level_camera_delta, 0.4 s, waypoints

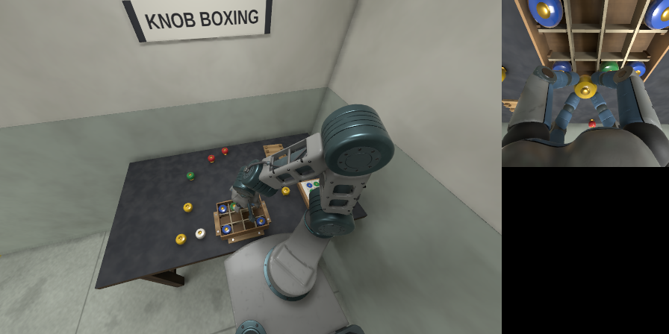R -28 653 359, -7 95 30, -85 -21 48, 34, tips 0 -27 157, 27 0 157, 0 27 158, -27 0 158. Base. Camera 741, 0 77 64, 100 0 0

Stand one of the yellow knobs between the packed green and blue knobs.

R501505499499500500485t500510496i482500492m500481491r518500492 B500500500
